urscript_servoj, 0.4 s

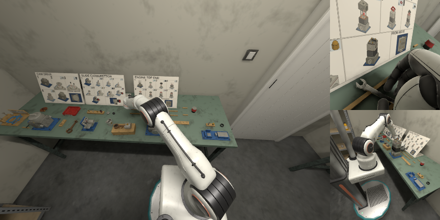R joints -42 64 64 -68 77 111, 686 344 805, 15 0 -99, 44 -90 6, 7, tips 24 46 155, 25 87 157, 9 61 106, -14 57 94, -30 55 85. Torso joints 569. Base. Head 3 49. Camera 20 163 1632, 65 3 -76, 5 -100 0
servoj([-0.7248, 1.1187, 1.1248, -1.1833, 1.3493, 1.9401])
rq_move(242)
set_thumb([0.024, 0.046, 0.155])
set_index([0.025, 0.087, 0.157])
set_middle([0.009, 0.061, 0.106])
set_ring([-0.014, 0.057, 0.094])
set_little([-0.030, 0.055, 0.085])
set_torso([0.569])
set_base([0.000, 0.000, 0.0000])
set_head([0.0538, 0.8635])

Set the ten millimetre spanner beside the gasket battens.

rq_move(255)
set_thumb([0.024, 0.051, 0.155])
set_index([0.026, 0.078, 0.157])
set_middle([0.008, 0.062, 0.106])
set_little([-0.030, 0.056, 0.084])
set_base([0.000, 0.000, -0.0002])
set_head([0.0562, 0.8636])
